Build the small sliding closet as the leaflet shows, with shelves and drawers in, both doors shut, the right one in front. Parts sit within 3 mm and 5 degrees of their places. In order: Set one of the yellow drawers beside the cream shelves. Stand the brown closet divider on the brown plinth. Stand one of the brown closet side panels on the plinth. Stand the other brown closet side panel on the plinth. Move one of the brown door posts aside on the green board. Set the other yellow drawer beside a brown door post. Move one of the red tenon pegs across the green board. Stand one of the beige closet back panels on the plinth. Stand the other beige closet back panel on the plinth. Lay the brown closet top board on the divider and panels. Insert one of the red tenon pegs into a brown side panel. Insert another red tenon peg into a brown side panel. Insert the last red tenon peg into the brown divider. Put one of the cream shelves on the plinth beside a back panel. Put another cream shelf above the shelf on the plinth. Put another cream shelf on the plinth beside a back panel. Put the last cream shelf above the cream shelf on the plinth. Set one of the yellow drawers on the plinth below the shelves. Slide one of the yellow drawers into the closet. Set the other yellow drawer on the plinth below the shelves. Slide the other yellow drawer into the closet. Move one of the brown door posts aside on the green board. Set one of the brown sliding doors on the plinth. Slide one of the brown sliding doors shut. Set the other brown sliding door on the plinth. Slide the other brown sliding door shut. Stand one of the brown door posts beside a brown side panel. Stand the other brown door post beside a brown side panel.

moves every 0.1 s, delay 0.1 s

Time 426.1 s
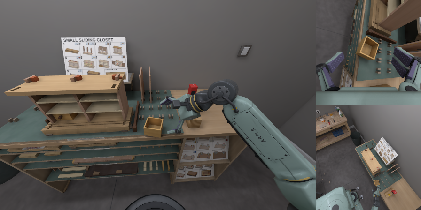C537 R506586337438572531485451586120e588590254

B503479500
B502482500
B502483500
B502485500
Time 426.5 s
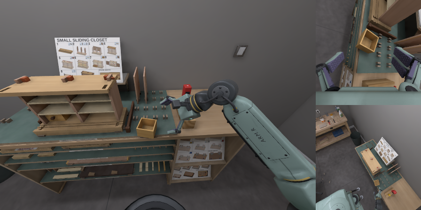C537 R506586337438572531485450586120e587590254

B502487500
B501489500
B501491500
B501493500
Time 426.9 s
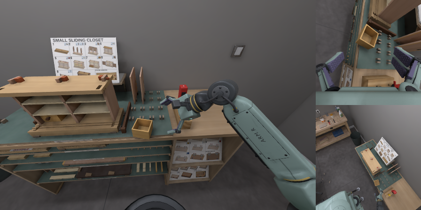C537 R506586337438572531485450586120e586590254

B501495500
hold
hold
hold
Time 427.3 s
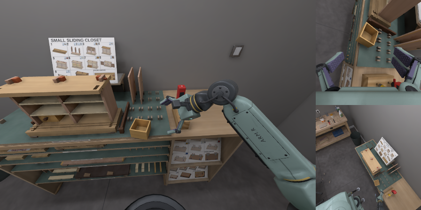C537 R506586337438572531485450586120e586590254

hold
hold
R496500502499498499500
R490500506498496497500
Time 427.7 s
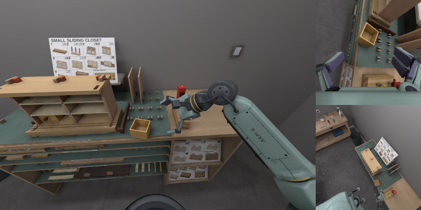C537 R505586337438573530484451586120e586589255

R481500511497492495500
R473499515496488493500
R468499517495486491500
R466499518495485491500
